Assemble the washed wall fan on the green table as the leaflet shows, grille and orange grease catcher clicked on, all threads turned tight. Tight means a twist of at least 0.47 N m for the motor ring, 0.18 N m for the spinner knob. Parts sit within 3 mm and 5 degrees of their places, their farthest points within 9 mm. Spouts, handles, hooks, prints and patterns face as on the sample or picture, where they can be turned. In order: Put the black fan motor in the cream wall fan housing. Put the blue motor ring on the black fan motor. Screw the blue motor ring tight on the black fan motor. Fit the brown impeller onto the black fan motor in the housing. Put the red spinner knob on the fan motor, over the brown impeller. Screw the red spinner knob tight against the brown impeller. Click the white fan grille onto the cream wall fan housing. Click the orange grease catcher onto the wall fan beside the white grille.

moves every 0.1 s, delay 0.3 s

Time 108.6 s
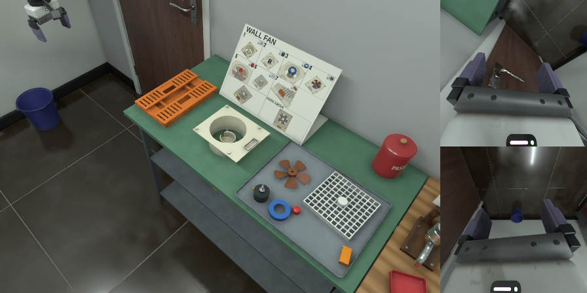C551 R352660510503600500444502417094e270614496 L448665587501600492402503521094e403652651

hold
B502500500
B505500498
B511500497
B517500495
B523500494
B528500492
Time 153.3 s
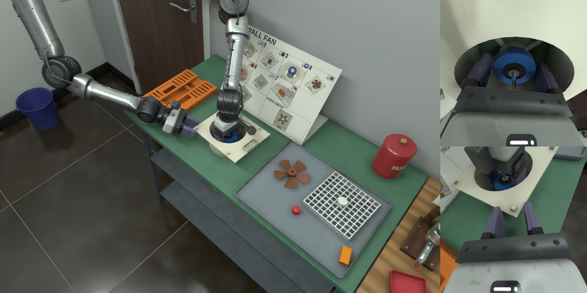C551 R477722451591538483481500402038e360679480 L506732451500600500440500420078e510639518

L500499500500446500500
L500500501500447500500e500501501
L500500500500447500500
L500500499500446500500
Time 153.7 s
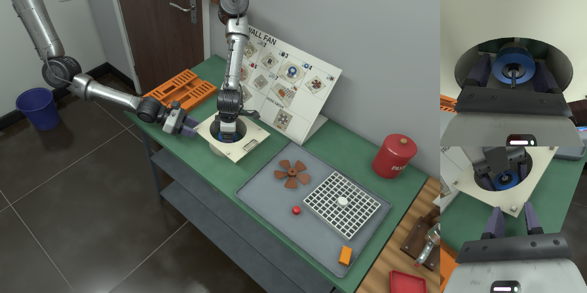C551 R477722451591538483481500402038e360679480 L506732451500600500506500400078e510640518

L500500500500446500500e500502501
L500500501500447500500
L501500500500447500500
L500500500500447500500e500502501
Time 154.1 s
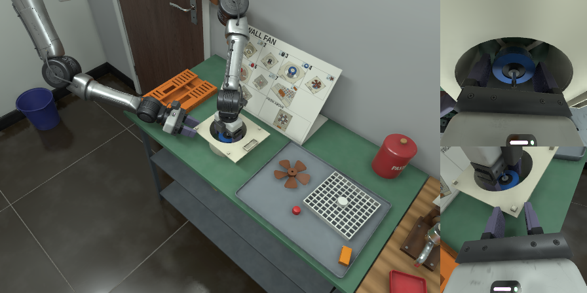C551 R477722451591538483481500402038e361679480 L506732451500600500576500435078e509641519

L500500500500446500500
L500500500500447500500
L500500500500447500500e499502501
L500500500500447500500
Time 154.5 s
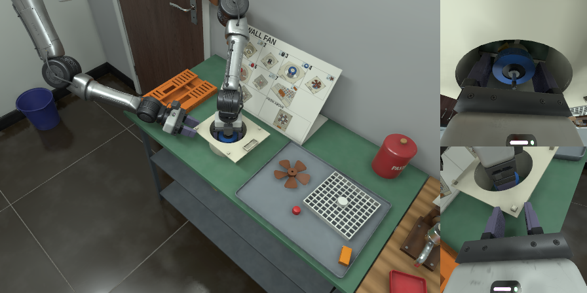C551 R477722451591538483481500402038e360679480 L506732451500600500600500508078e509642520

L500500500500447500500
L500501501500447500500e500502502
L500500500500447500500
L500499499500447500500
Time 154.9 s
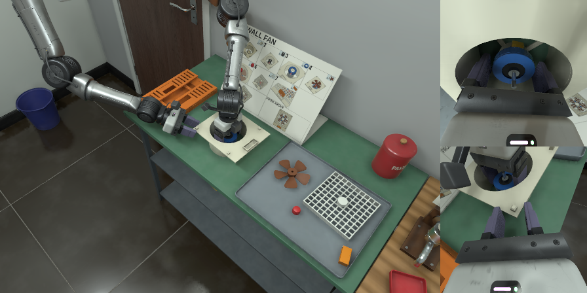C551 R477722451591538483481500402038e360679480 L507732451500600500563500577078e509643520

L500500500500447500500
L500501501500446500500e500502502
L500500500500446500484
L500499499500447500500
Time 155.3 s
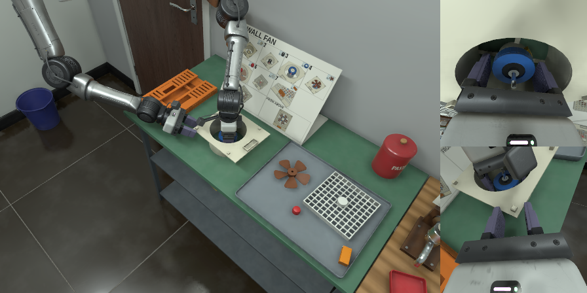C551 R477722451591538483481500402038e360679480 L506732451500600500489500599078e509644521

L500500500500451500500
L500500501500469500500
L500500500500488499500
hold
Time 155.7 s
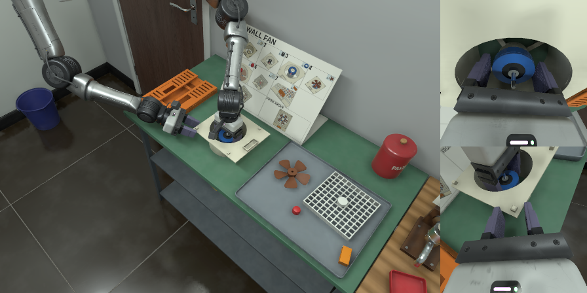C551 R477722451591538483481500402038e360679480 L506732451500600500422500562077e508646522

hold
L500500500500501500492
hold
hold
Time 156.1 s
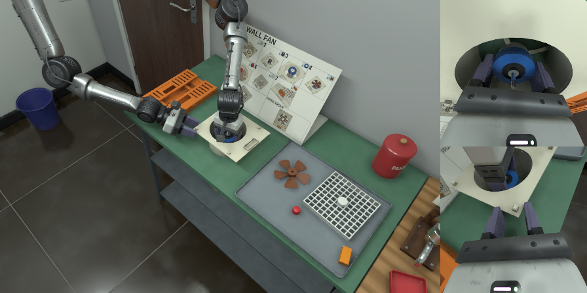C551 R477722451591538483481500402038e360679480 L506732451500600500411500546068e508647523

L500501500500518499500e501496498
L500501500500536499500
L500501500500543500500
L500501501500544500500
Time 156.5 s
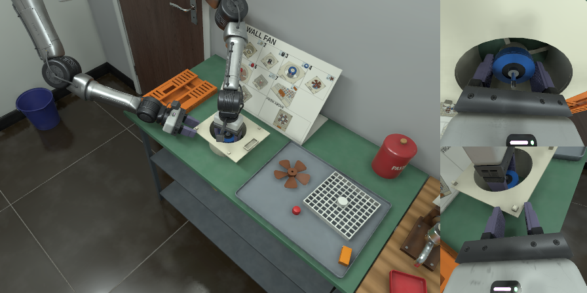C551 R477722451591538483481500402038e360679480 L506732451500600500417500555068e508646522

R501500499 L499500501500492500500
hold
hold
hold
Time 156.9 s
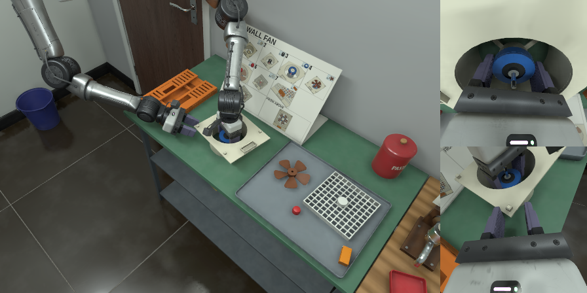C551 R477722452591538483482500402038e360680480 L507732450500600501449499586068e508646521

L499500499500498500500
L499500499500500500500
L498500498500506500500
L499500498500512500500e500496496
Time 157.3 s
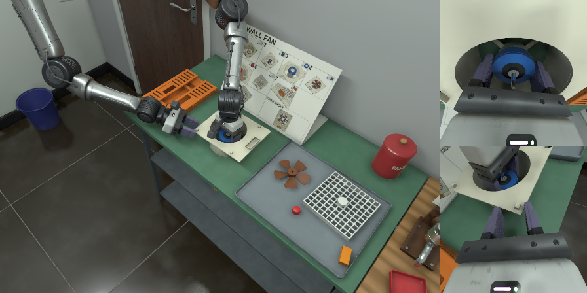C551 R477722451591538482481500402039e360679481 L507732451500600500433500574068e508647522

L499500499500515500500
L500500500500514500500
L499500501500510500500
hold
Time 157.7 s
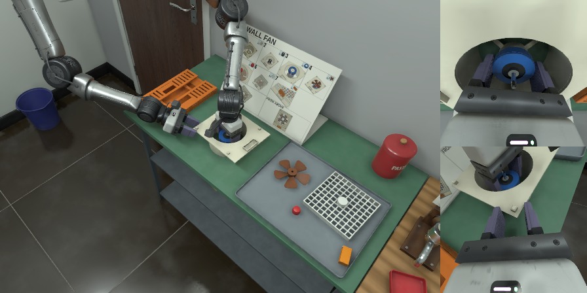C551 R477722452591538482481500402038e360680481 L507732451500600500442500582068e508646522

R501500497
hold
L498500502500502500511
hold
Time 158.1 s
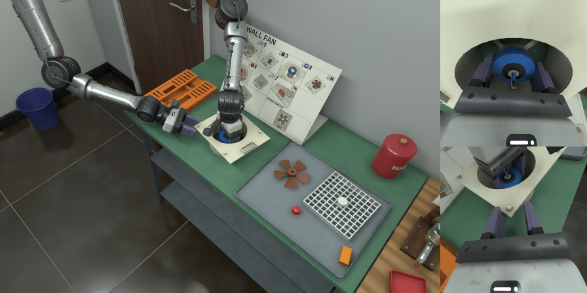C551 R477722452591538483482500402039e360680480 L507732450500600500450500586068e508646521

hold
hold
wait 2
R498500500 L501498500500503500500
R488498500 L500493500500511500500
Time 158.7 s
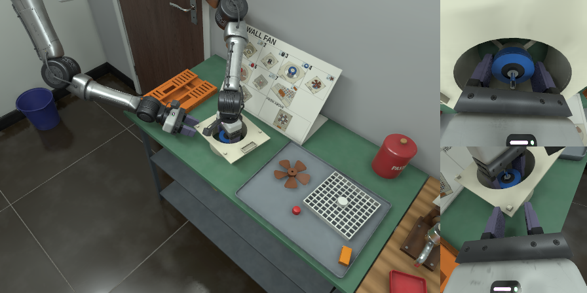C551 R477722452591538483482500402038e360680480 L507732450500600501450499587076e508646521

R479494500 L500488500500521500500
R474485499 L499483500500529500500
R473475498500501500500 L499480500500534500500
R474469497 L501479499500536500500e510484501
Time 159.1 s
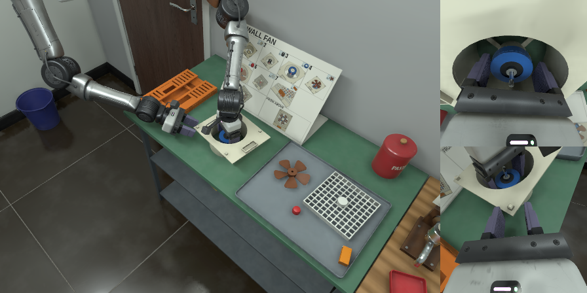C551 R475722452591538483481500402038e358681481 L507731451500600501457499590079e509645522

R477470498500501499500 L501480500500537500500
R483475498 L501481500501537501500
R489483499 L502484501503536502497
R495492500500500500500 L504489500504536502500
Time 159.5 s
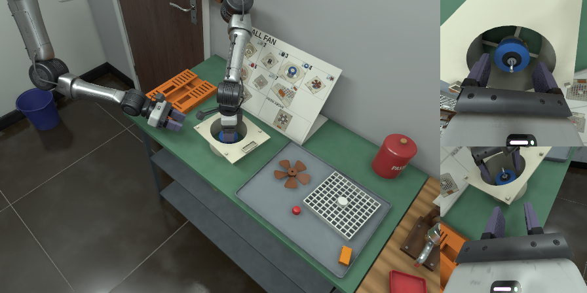C551 R463710451591538482480500402038e342685484 L507722451500600500511500599079e514638523

L506493500505536502494
R500500500 L506496501506536503500e496494490
L507497501507536503497e494495488
L507497501507536503500e494496489
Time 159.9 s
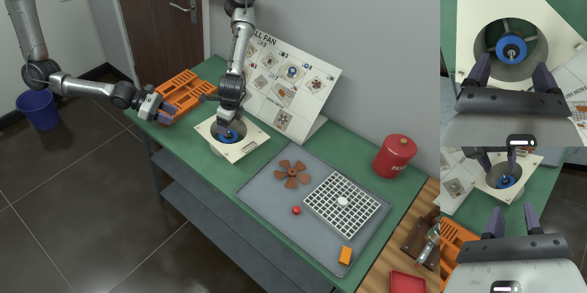C551 R458704451591538481480500402038e339685485 L508716451499600504556497583079e515635523

L507498501507536503500e493498489
L507498501507535503500e493497490
L508498501507535503495e494495492
L508497501507536503500
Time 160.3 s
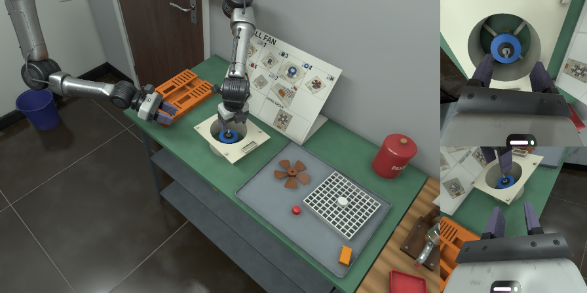C551 R458704451591537481480500402038e339685485 L510714451500599514591494542070e513633518

L509497501507536502497
L508497500506536499500
L509497500505536496500
L510497499504536494500
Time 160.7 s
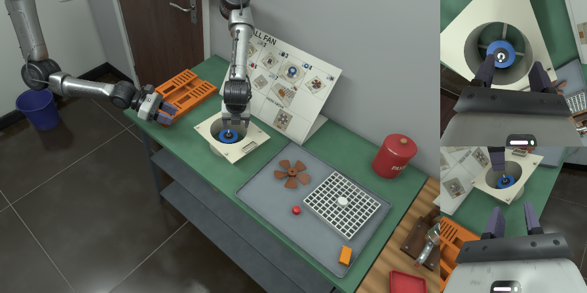C551 R458704451591537481480500402038e339685485 L514713452505597523599497489065e511632514

L511497499503536494495e505490500
L510497499504535494500
L509497498504535494497
L508497498503536494500
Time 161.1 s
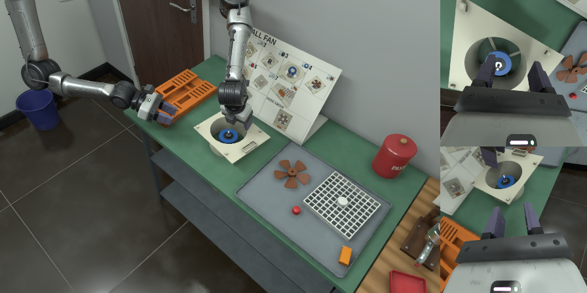C551 R458704451591537481480500402038e339685485 L518712452523594524579496439062e510630513

L509497498503535494500
L509497497504535493500e508488506
L508497497504533494496e508488506
L506497498503526495500e508491508
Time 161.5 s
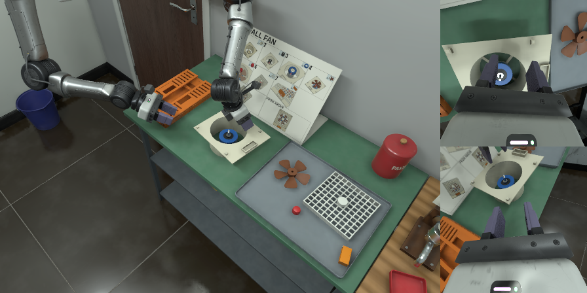C551 R458704451591537481480500402038e339685485 L522711451541591511536495407054e513626515

L504498499502518497500e506495506
L502499499501509499500e503497503
L500500499500503500500
hold
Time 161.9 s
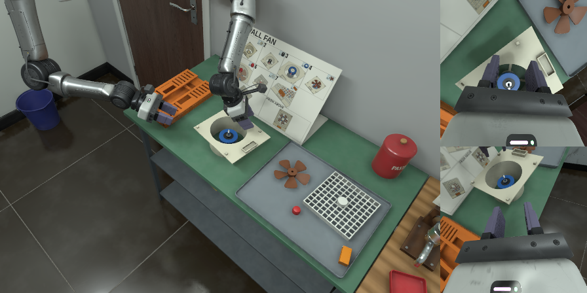C551 R458704451591537481480500402038e339685485 L525709450550586494489499401050e517622517

hold
B501500500
B508503500
B519508500
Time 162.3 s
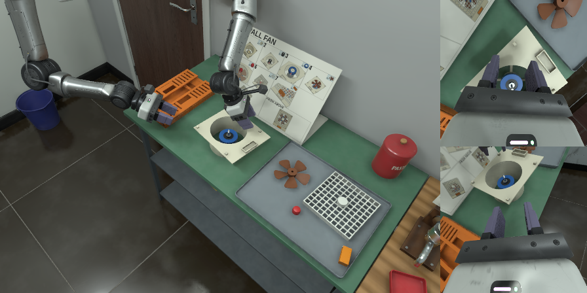C551 R458704451591537481480500402038e339685485 L526709450550586490480500402050e518621518

B532514500
B543518500
B551521500
B555524500
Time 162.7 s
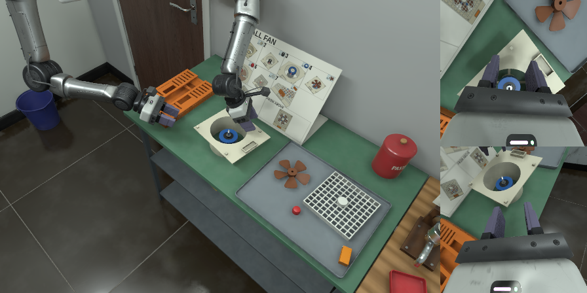C551 R462705447591538481480500402038e341685482 L529710446550586490480500402050e520621515

B557525501
B555523501
B550521500
B542518500
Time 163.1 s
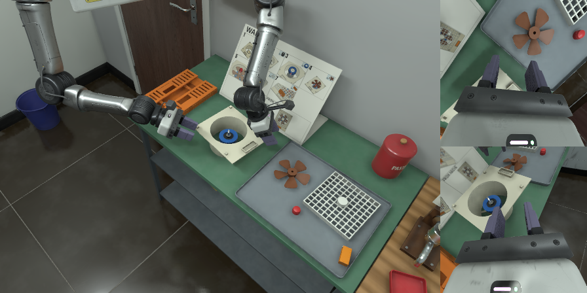C551 R480704430591537481480500402038e358685467 L547709429550586490481500402050e537621500

B532513500
B520508500
hold
hold
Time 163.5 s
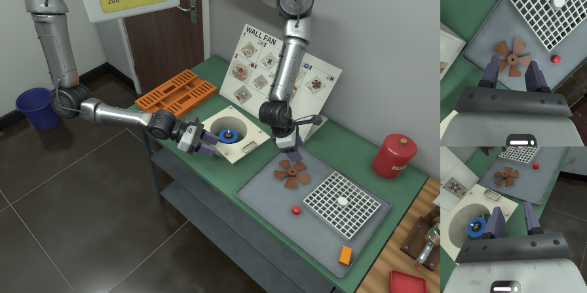C551 R498704414591537481480500402038e378685448 L566709413551586490481500402050e557621481

hold
L500500500
hold
hold
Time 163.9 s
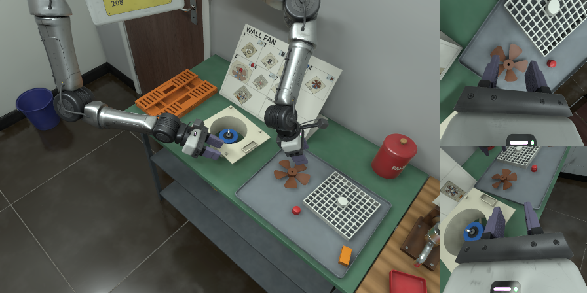C551 R499705413591538481480500402038e380685446 L566709412550586490481500402050e558621480

hold
hold
L500501500
L500509501
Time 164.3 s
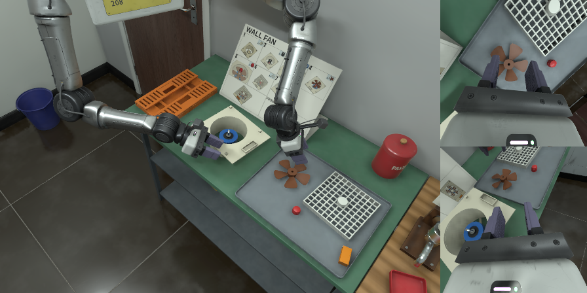C551 R499704413591537481480500402038e379685446 L566709412550586490481500402050e558621480

L500519501
L499527502500501500500
L499530503
L499524502
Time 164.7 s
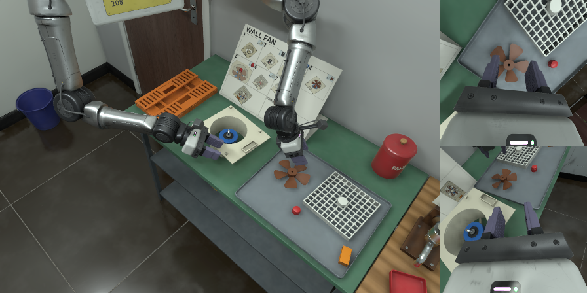C551 R499704413591537481480500402038e379685446 L567712412550586490481500402050e558622480

L500516501499501500500
L501508500
L500504501
hold
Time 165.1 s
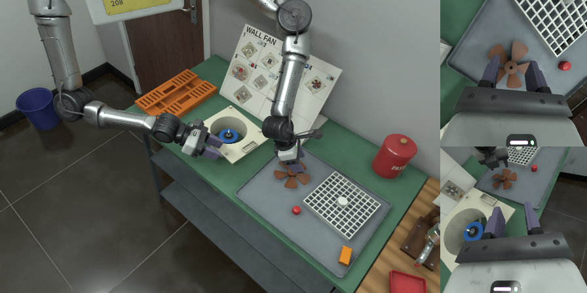C551 R499704413591537481480500402038e379685446 L566723413550586490480500402050e554630479

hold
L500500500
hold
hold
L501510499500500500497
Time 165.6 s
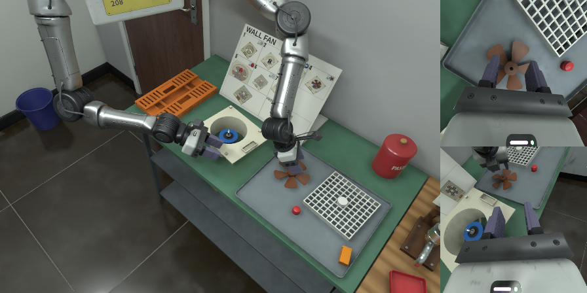C551 R499704413591537481480500402038e379685446 L566724413550586489479500402050e554631479

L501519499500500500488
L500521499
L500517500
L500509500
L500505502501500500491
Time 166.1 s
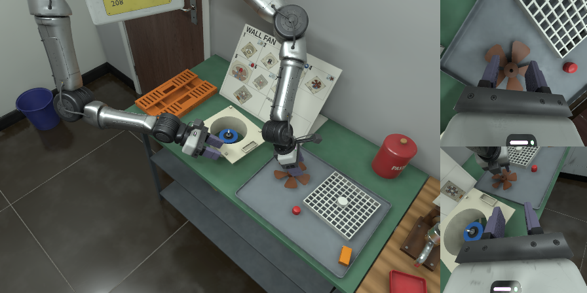C551 R499704413591537481480500402038e379685446 L567728412550586489479500402050e551634478

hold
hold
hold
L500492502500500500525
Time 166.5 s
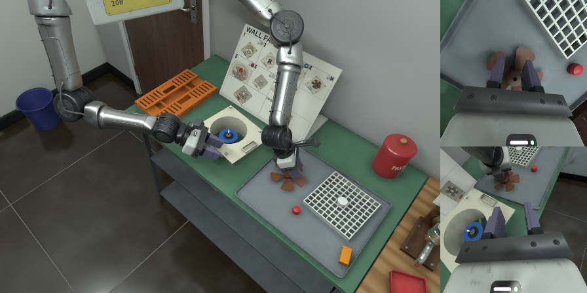C551 R499704412591537481480500402038e379685446 L567732411550586488479499402029e549637477

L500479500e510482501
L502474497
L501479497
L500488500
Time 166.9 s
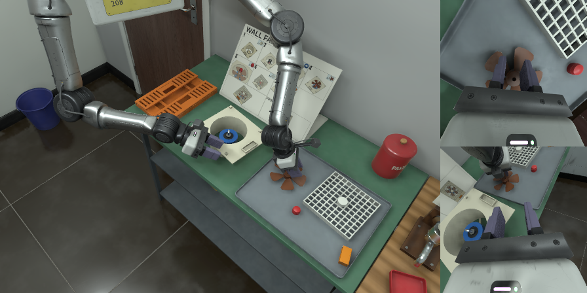C551 R499704412591537481480500402038e379685446 L566731412550586488479499402029e550636477

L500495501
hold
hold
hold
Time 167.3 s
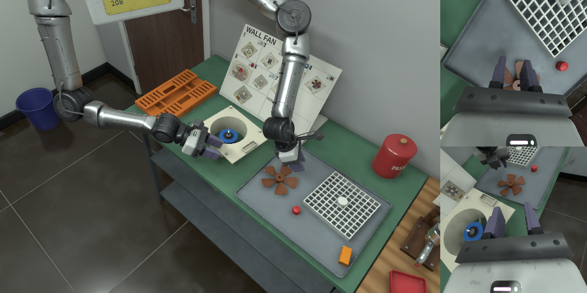C551 R499704413591537481480500402038e379685446 L567722411550586488479499402029e554630478

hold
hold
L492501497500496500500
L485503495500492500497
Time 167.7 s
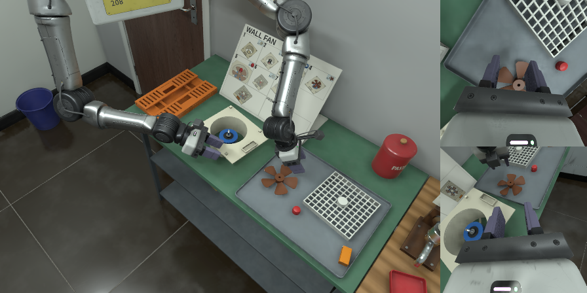C551 R499704413591537481480500402038e379685446 L567722411550586489479499402054e554629478

L478505492501490500500
L476506492501488500500
L480504493500490500500
L488502496500494500500
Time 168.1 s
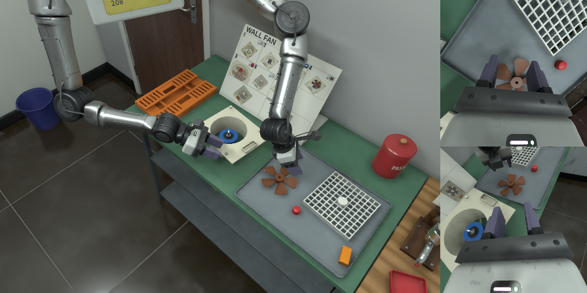C551 R499704413591537481480500402038e379685446 L564722410551586491485499401054e552631476

L495501499500497500500
L497501499
L498501499500499500500
hold
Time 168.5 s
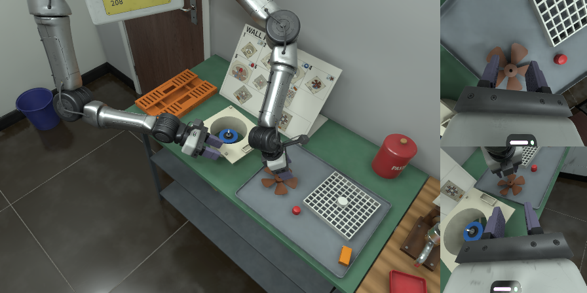C551 R499704413591537481480500402038e379685446 L556724407551586499498500400051e545634471

hold
hold
hold
hold
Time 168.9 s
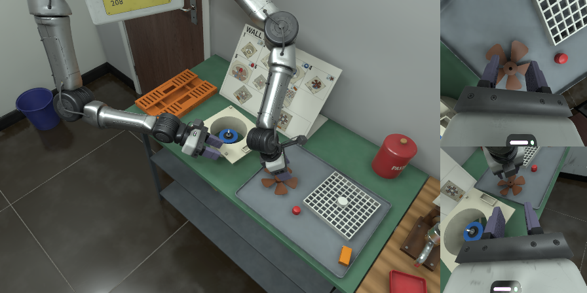C551 R499704413591537481480500402038e379685446 L555724407551586500500500400051e544635470

L501510500500500500496
L501519501500500500487
L500521501
L500517500
L500509500
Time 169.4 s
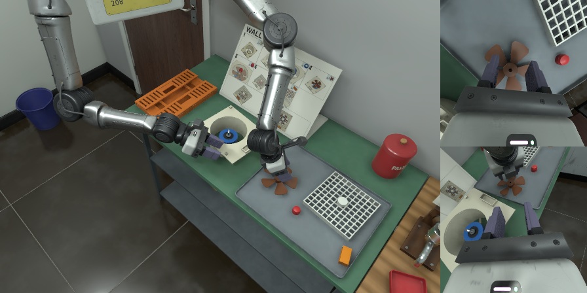C551 R499704413591537481480500402038e379685446 L555727407551586500500500400051e543636470

L500503500
hold
L500500500500500500491
hold
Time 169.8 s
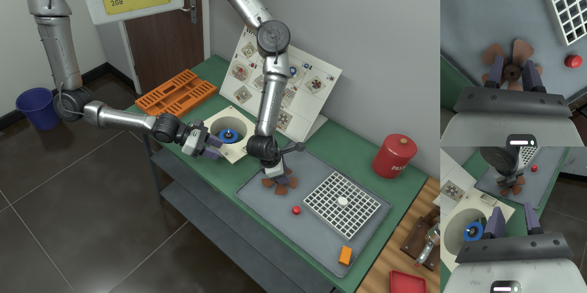C551 R499704413591537481480500402038e379685446 L555733407551586500500500400038e539641470

hold
hold
L500489500
L500476500e515480500
L500465500
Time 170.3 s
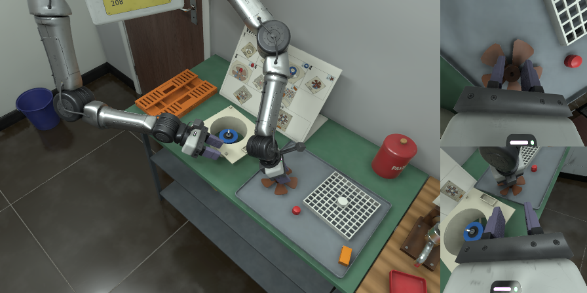C551 R499704413591537481480500402038e379685446 L555733407551586500500500400032e539641470

L498460502
L490461510501501500500
L481466519
L471478528500501500500
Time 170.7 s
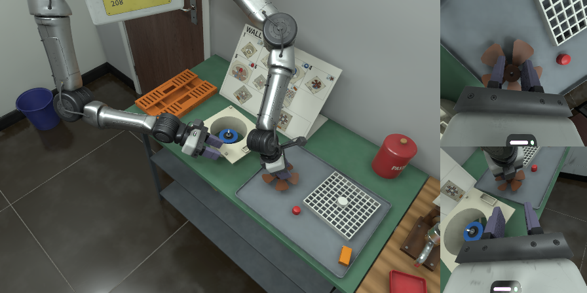C551 R499704413591537481480500402038e379685446 L555724407551586499500499400032e545634470

L465489533500502500500e512490510
L461495536e507495507
L461496536501502500500e504499505
L462498537501502500500e503503505
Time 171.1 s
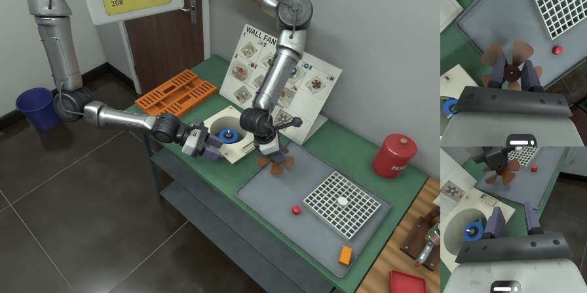C551 R499704413591537481480500402038e379685446 L547710415551586499499499400032e554624475

L462499537500502500500e500507503
L461498537500502500500e498506500
L460498536500502500500
L461499536501502500500
